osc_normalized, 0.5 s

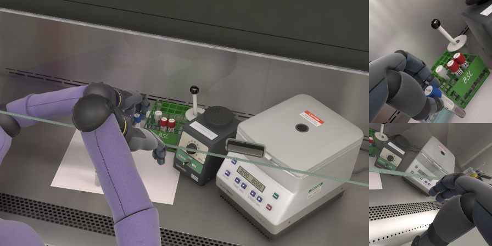R 523 11 331, 0 0 -100, 100 0 0, 83, tips 17 -11 104, 26 92 107, 7 92 107. L 717 364 129, 23 11 -97, -87 -42 -26, 13, tips 17 -24 105, 26 -53 107, 7 -53 107. Camera 82 -784 1180, 44 64 -63, 85 -53 6

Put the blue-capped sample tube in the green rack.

[0.000, 0.000, 0.000, 0.000, 0.000, 0.000, -1.00, 0.000, 0.000, 0.000, 0.000, 0.000, 0.000, 0.000, 0.000, 0.000, 0.304, 0.176, 0.264, -0.037, 0.064, 0.359, 1.00, 0.000, 0.000, 0.000, 0.000, 0.000, 0.000, 0.000, 0.000, 0.000]
